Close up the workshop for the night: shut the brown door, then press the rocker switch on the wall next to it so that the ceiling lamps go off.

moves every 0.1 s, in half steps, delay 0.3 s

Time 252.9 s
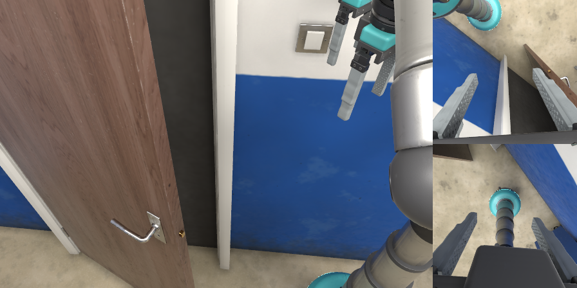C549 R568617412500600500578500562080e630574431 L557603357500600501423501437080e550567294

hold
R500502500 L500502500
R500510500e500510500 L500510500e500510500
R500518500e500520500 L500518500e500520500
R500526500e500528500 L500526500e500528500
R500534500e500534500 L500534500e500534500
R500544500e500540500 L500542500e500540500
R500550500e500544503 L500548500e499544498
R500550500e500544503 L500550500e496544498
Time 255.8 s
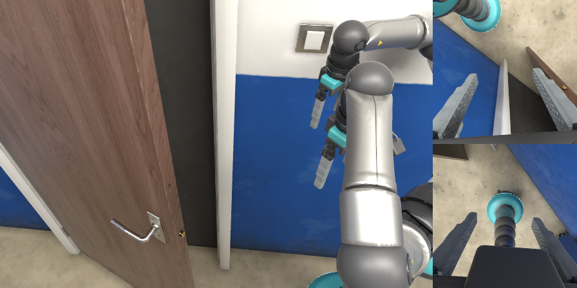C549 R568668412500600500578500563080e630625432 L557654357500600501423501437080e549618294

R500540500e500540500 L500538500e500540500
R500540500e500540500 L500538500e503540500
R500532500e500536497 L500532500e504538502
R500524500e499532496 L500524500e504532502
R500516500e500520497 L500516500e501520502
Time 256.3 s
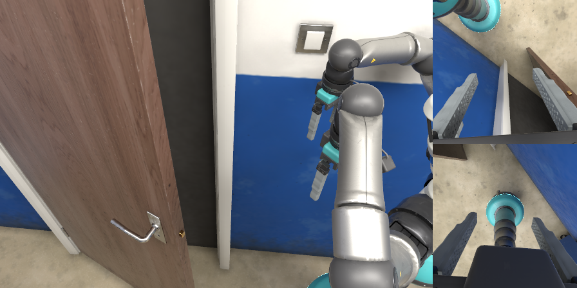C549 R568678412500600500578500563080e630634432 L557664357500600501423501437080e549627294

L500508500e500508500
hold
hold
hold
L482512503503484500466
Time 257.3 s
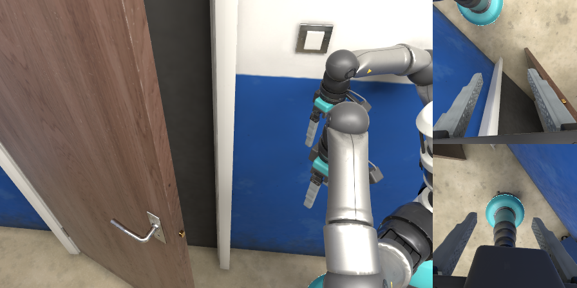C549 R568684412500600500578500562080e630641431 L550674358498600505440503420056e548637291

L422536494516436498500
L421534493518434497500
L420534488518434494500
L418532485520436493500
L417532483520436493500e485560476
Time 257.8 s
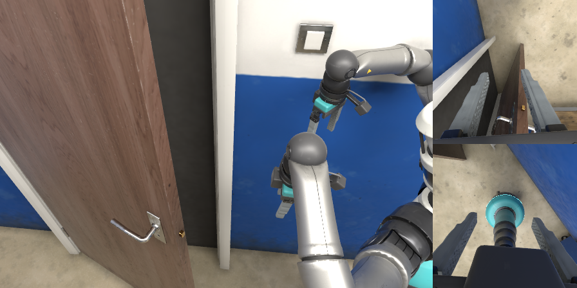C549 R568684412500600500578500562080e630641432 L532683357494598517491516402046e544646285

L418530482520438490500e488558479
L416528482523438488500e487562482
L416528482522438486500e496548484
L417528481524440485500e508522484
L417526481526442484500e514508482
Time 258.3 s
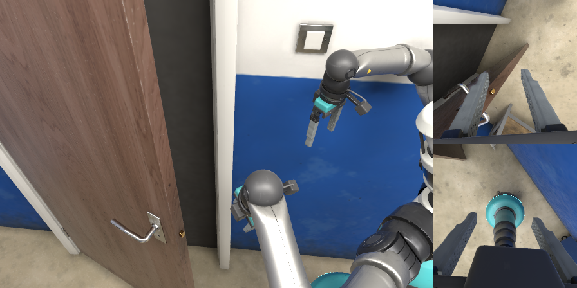C549 R568684412500600500578500562080e630641432 L507693353487594532555534423046e538667278

L414524480527442483500
L416526482528442480500
L418524485528444477500
L421522486530446476500
L423522489530448476500
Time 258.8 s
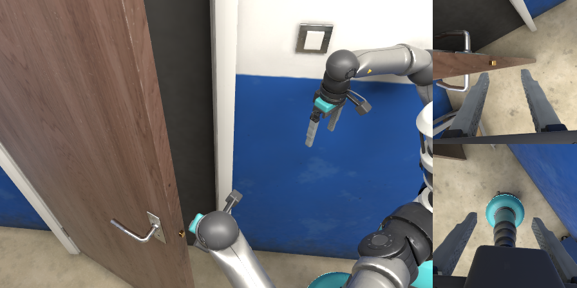C549 R568684412500600500578500562080e630641432 L484700347481587546591533474046e540671274

L424522490531448475500
L425522495533450471500
L428520500535452470500
L432522505535452470500
L436522507534454468500
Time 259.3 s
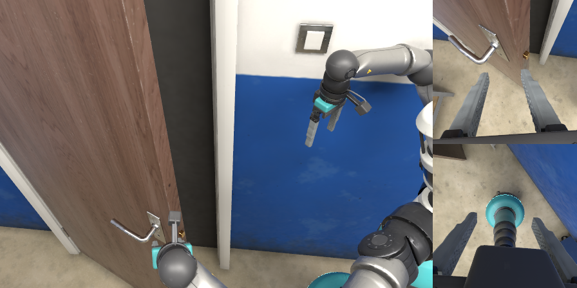C549 R568684412500600500578500562080e630641432 L464706344476578558596512524046e537674276

L439522512537458466500
L444522518539460465500
L449520525540462464500
L453520531540464464500
L462520532536470467500
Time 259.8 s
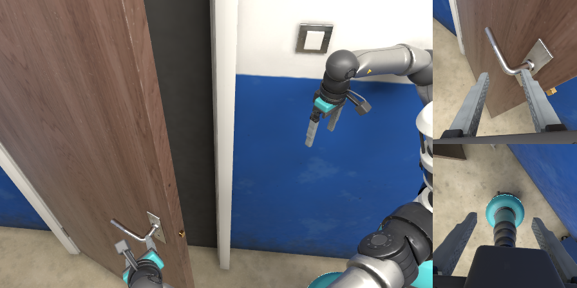C549 R568684412500600500578500562080e630641432 L445713347470562573571463560046e528686286

L472518530529476472500
L481512526524482478500
L488508521516488484500
L494506512509494491500
hold
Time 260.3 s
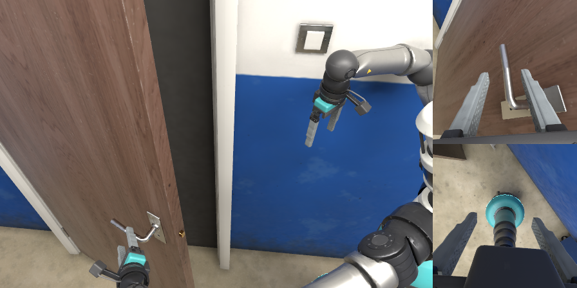C549 R568684412500600500578500562080e630641432 L436718355465547581538428558046e523694295

hold
hold
L494512522500500500497
L484524543500500500491
L480530551
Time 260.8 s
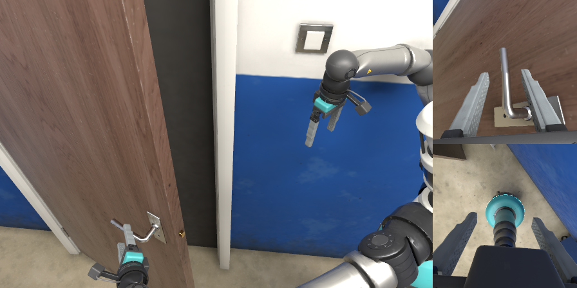C549 R568684412500600500578500562080e630641431 L435719356465545582534424556046e523695296

L481526546500500500490
L486518532
L491510519
L496506508
hold
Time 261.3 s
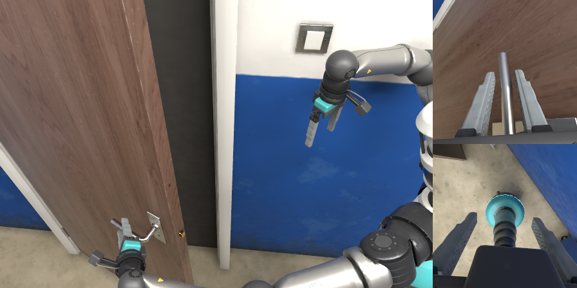C549 R568684412500600500578500563080e630641431 L431725368465545582534424556027e519699310

hold
L500500500500500500473
hold
hold
hold
L501504502499500498500
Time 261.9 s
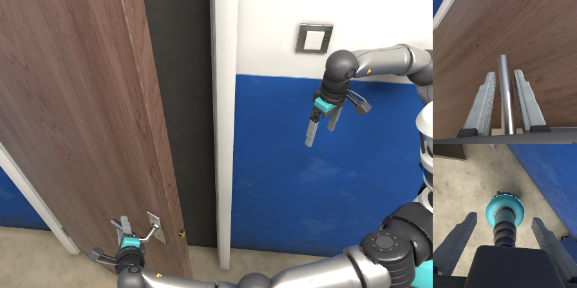C549 R568684412500600500578500562080e630641432 L430725369465545582534424556018e518699311

L509512509493498490500
L518522522487496482500
L534530540485496476500
L545534556483490470500
L554536572482486468500
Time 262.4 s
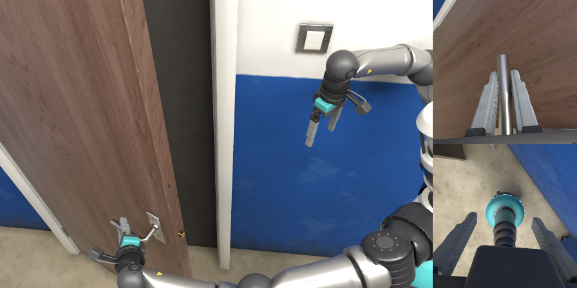C549 R568684412500600500578500562080e630641432 L431725369465548580530424558016e519698311

L558536581483484470500
L560536587485482469500
L559536588484482467500
L556534588486482466500
L554534589487482468500
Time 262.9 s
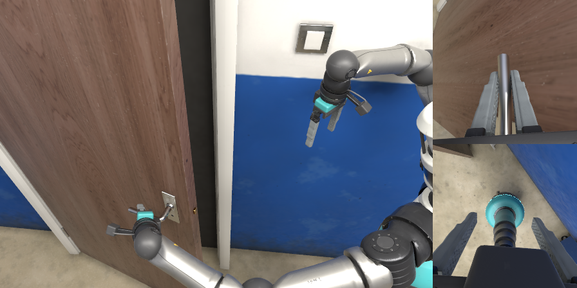C549 R569684412500600500578500562080e630641431 L443731387469565570504428569016e519698310

L551534592488482467500
L551534592487482465500
L547532582487484465500
L541530571490488465500
L531524554493490476500
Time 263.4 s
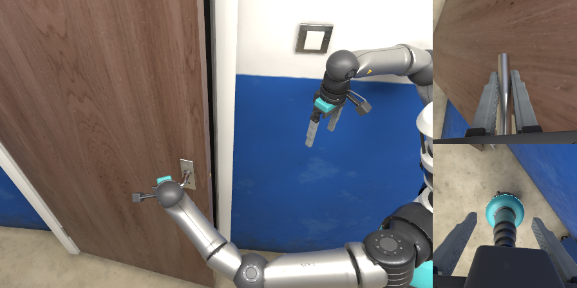C549 R569684412500600500578500562080e630641431 L456735409476576561476435572016e517698325

L520520542493490487500
L515516531493492493500
L513516525494494495500
L511516519
L510516515495496493500
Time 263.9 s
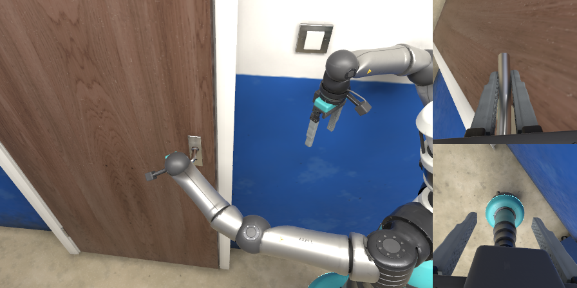C549 R568684412500600500578500562080e630641431 L463738429484581556456443570016e520695348

L510516515
hold
hold
R495494511508500504460 L500508514497496512500
R491486519516500508460 L489500513498496528500
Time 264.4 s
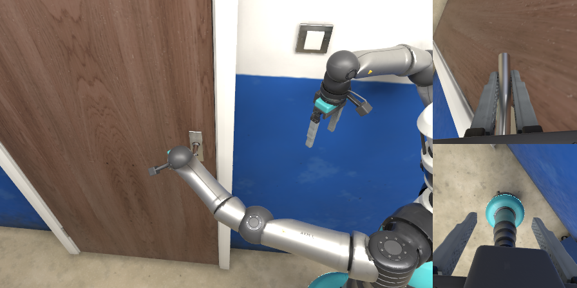C549 R569684411500600500578500562080e630641431 L464738432483582555454444569016e521694351

R487478527524500513460 L487498512499498533500
R484470533529502516460 L485496510499498533500
R481464536532502517460 L484494512500496534500
R481462538532502517460 L483494510500496534500
R479460540532502517460 L483490510500496534500
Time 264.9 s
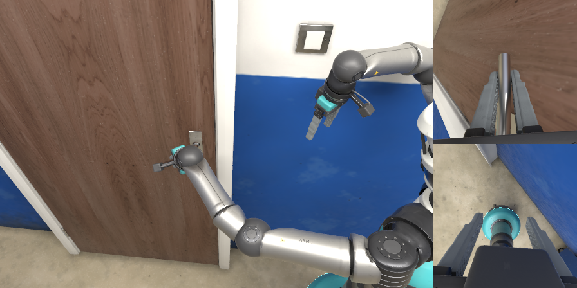C549 R566679416491598517579496562053e632637429 L460734432462574556470433568016e518696342

R480458541532504514465 L481488508501496532500
R481454543532504514500 L484490504501496529500
R483450544532506514500 L484492502502496523500
R485448545532506514500e513478476 L487498499500496517500
R484448543532506514500 L488500497499496513528
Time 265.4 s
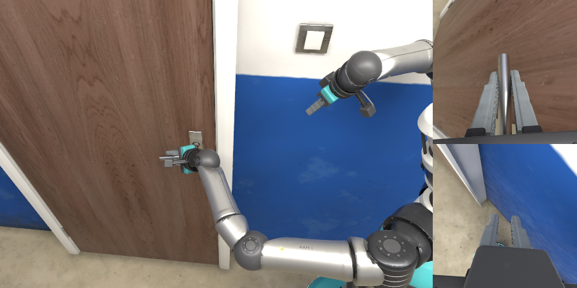C549 R562667426478586546581490557008e635631423 L458728433441556558494425566016e517698335

R486444542534506513500 L489506495
R491444543533506511500 L491508494
R496440542533506511500 L503500493
R501438543533508511500 L513490488
R502442538531508509500 L525480477
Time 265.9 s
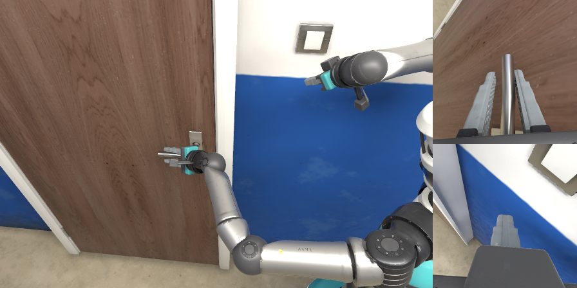C549 R559653437473567569585484549000e637627419 L457727433435550557501425566031e517699334

R501452532527506507500 L536472467
R504460526523504505500 L545466460
R505470521517502503500 L550466459
R503478515511502502500 L542470465e500482458
R500486510508502501500 L530476473500502500500e501484470
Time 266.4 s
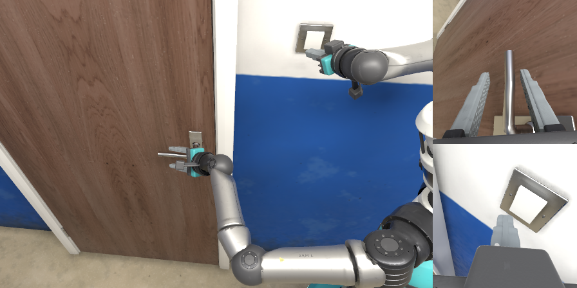C549 R559637448473541587590479538000e639624415 L464721425435550557500425566044e517697325

R499492506 L517486486e501494484
R500498500 L505496497500500500500e499494496
L500502500e500498500
hold
hold
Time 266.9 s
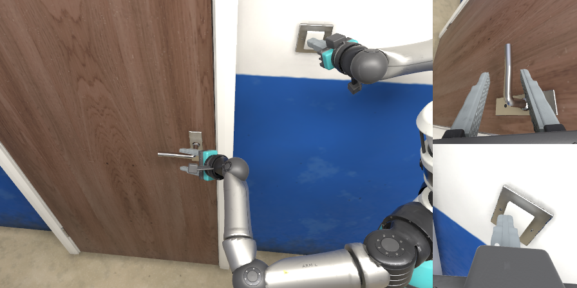C549 R560633450474535590591477535000e639624414 L471715419435549558501425566044e517695318

hold
hold
R504500512
R506502523
R506502525
R504500522
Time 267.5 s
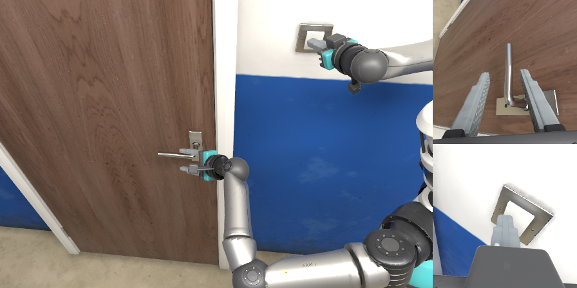C549 R560633450474535590591477536000e640624415 L471716419435549557501425566044e517694318

R503500525
R503502525
hold
R503500518
R502500496
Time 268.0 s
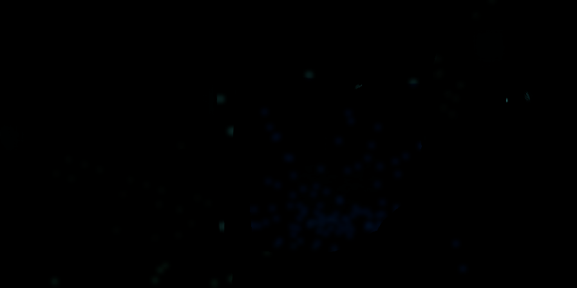C549 R561633454473535590590477536000e641625417 L471715419435549558501424565044e517694318

R501500470
R502494434
R504486409500500500528
R504488420500500500500
R504492448
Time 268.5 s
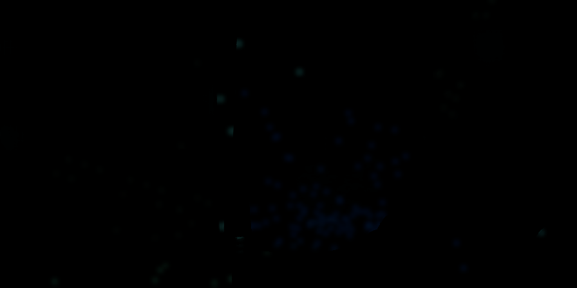C549 R561634452474535590591477536000e641624415 L471716420435549557501425566044e517694318

R504496475
R501498492
hold
hold
hold
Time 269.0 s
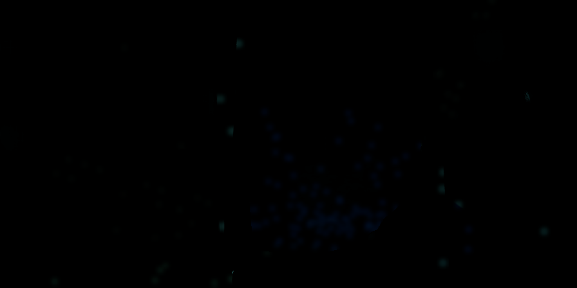C549 R562631435473535590591477536028e639621407 L471716419435549557501425566044e517694318

hold
hold
hold
hold
hold
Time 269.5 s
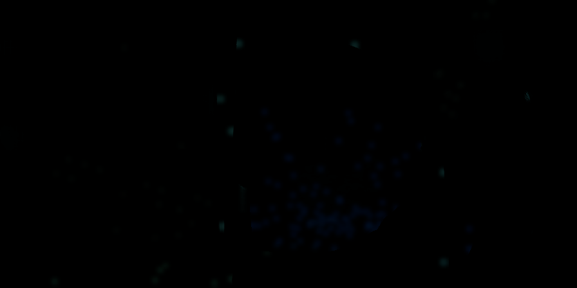C549 R562631435473535590591477536028e639621407 L471716419435549557501425566044e517694318

hold
hold
hold
hold
hold
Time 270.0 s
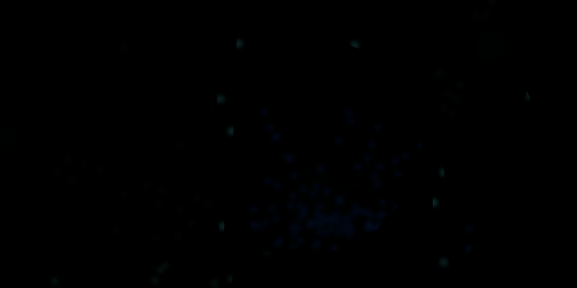C549 R562631435473535590591477536028e639621407 L471716419435549557501425566044e517694318

done
